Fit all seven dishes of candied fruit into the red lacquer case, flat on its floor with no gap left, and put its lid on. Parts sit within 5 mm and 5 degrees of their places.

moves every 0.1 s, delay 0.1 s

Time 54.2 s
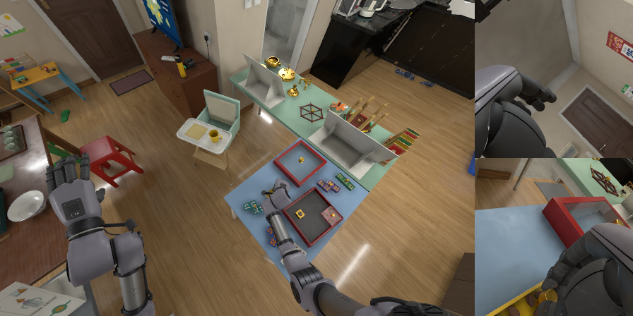C561 R557724319500600500537499593007t515535624i521559625m505555625r488541557l473539552e555654218 L398603291449546573505586449096t515512623i526395624m505394625r484394622l460398603e437653183

R511471491499485500500t502523491i499487495m500489494r500501499l500501499
R515483486499477500500i499488495r500501499
R519493483499472500500
R520497481500469500500
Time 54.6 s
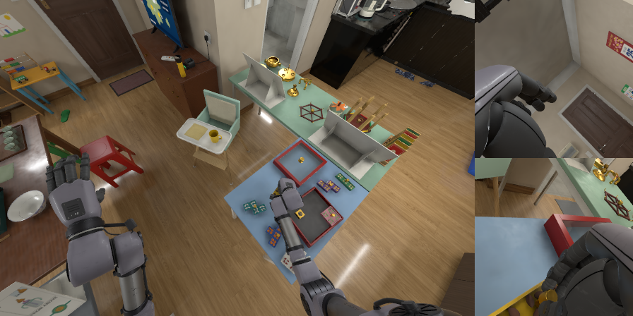C561 R562715314500600500509500600006t514535624i521558625m505555625r488543556l472540551e566654210 L398604291449546573505586449096t515512623i526395624m505394625r484394622l460398603e437653183

R521499481500468500500
R521499482500469500500
R521499482499469500500
R521500482499469500500
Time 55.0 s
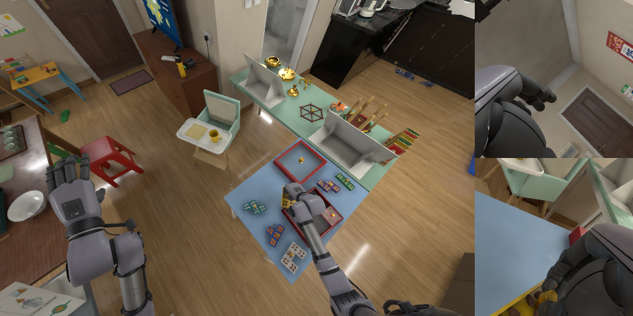C561 R571715306502600500463500593006t514535624i521558625m505555625r488543556l472540551e587650205 L398603291450546573505586449096t515512623i526395624m505394625r484394622l460398603e437653183

R521500482499469500500
R521500482500469500500
R521500482500469500500
R522500481499469500500
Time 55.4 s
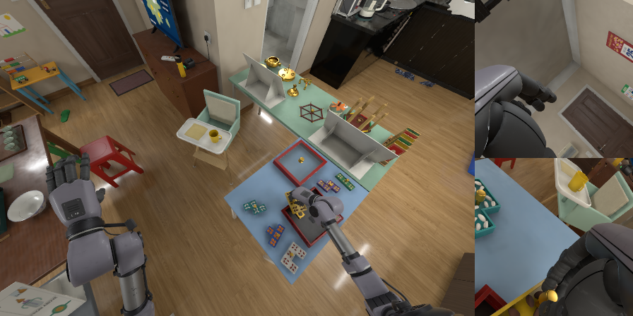C561 R579715298502600501426501567006t514535624i521558625m505555625r488543556l472540551e607641207 L398604291449546573505586449096t515512623i526395624m505394625r484394622l460398603e437653183

R522500481499469500500
R523500481499469500500
R522500481499469500500
R522500482500469499500
